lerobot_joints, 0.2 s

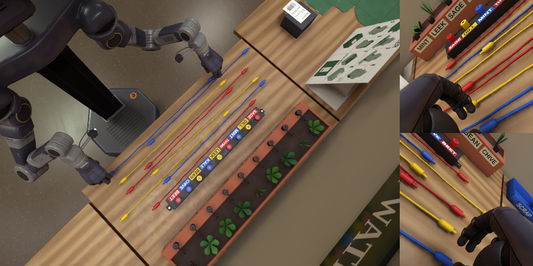R joints 56 39 -78 134 16 -106 38, 397 -178 916, 5 -9 -99, 100 0 5, 21, tips 15 29 124, 24 65 125, 6 65 125, -10 40 66, -21 39 60. L joints 88 36 -46 111 43 -93 -17, 396 456 915, 4 9 -99, -100 -5 -5, 21, tips 15 -29 124, 24 -65 125, 6 -65 125, -10 -40 66, -22 -39 60. Torso joints 534. Base. Camera 690 60 1932, -13 16 -98, 71 70 2
{"right_j1.pos": 55.9, "right_j2.pos": 38.9, "right_j3.pos": -77.7, "right_j4.pos": 133.8, "right_j5.pos": 15.6, "right_j6.pos": -105.7, "right_j7.pos": 38.4, "right_grip.pos": 22, "right_thumb_x.pos": 14.9, "right_thumb_y.pos": 28.9, "right_thumb_z.pos": 124.3, "right_index_x.pos": 23.7, "right_index_y.pos": 65.1, "right_index_z.pos": 125.3, "right_middle_x.pos": 6.1, "right_middle_y.pos": 64.6, "right_middle_z.pos": 125.3, "right_ring_x.pos": -10.1, "right_ring_y.pos": 40.2, "right_ring_z.pos": 66.0, "right_little_x.pos": -21.4, "right_little_y.pos": 39.1, "right_little_z.pos": 59.8, "left_j1.pos": 87.7, "left_j2.pos": 36.1, "left_j3.pos": -46.3, "left_j4.pos": 111.2, "left_j5.pos": 43.3, "left_j6.pos": -92.9, "left_j7.pos": -17.4, "left_grip.pos": 22, "left_thumb_x.pos": 15.2, "left_thumb_y.pos": -28.7, "left_thumb_z.pos": 124.5, "left_index_x.pos": 23.7, "left_index_y.pos": -65.1, "left_index_z.pos": 125.3, "left_middle_x.pos": 5.8, "left_middle_y.pos": -64.5, "left_middle_z.pos": 125.4, "left_ring_x.pos": -9.9, "left_ring_y.pos": -40.2, "left_ring_z.pos": 66.0, "left_little_x.pos": -21.5, "left_little_y.pos": -39.1, "left_little_z.pos": 60.1, "t1.pos": 533.8, "forward.pos": 0.0, "left.pos": 0.0, "turn_left.pos": 0.0}

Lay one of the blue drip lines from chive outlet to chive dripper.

{"right_j1.pos": 60.8, "right_j2.pos": 35.3, "right_j3.pos": -84.4, "right_j4.pos": 132.3, "right_j5.pos": 11.1, "right_j6.pos": -100.9, "right_j7.pos": 37.1, "right_grip.pos": 22, "right_thumb_x.pos": 15.0, "right_thumb_y.pos": 28.7, "right_thumb_z.pos": 124.3, "right_index_x.pos": 23.6, "right_index_y.pos": 65.2, "right_index_z.pos": 125.3, "right_middle_x.pos": 6.0, "right_middle_y.pos": 65.4, "right_middle_z.pos": 125.6, "right_ring_x.pos": -10.2, "right_ring_y.pos": 40.5, "right_ring_z.pos": 66.6, "right_little_x.pos": -20.6, "right_little_y.pos": 39.1, "right_little_z.pos": 59.8, "left_j1.pos": 89.0, "left_j2.pos": 33.6, "left_j3.pos": -47.0, "left_j4.pos": 109.9, "left_j5.pos": 43.7, "left_j6.pos": -90.9, "left_j7.pos": -21.6, "left_grip.pos": 22, "left_thumb_x.pos": 15.1, "left_thumb_y.pos": -28.6, "left_thumb_z.pos": 124.5, "left_index_x.pos": 23.8, "left_index_y.pos": -64.8, "left_index_z.pos": 124.5, "left_middle_x.pos": 5.8, "left_middle_y.pos": -64.7, "left_middle_z.pos": 125.5, "left_ring_x.pos": -9.9, "left_ring_y.pos": -40.2, "left_ring_z.pos": 65.8, "left_little_x.pos": -21.3, "left_little_y.pos": -39.2, "left_little_z.pos": 60.2, "t1.pos": 533.8, "forward.pos": 0.0, "left.pos": 0.0, "turn_left.pos": 0.0}
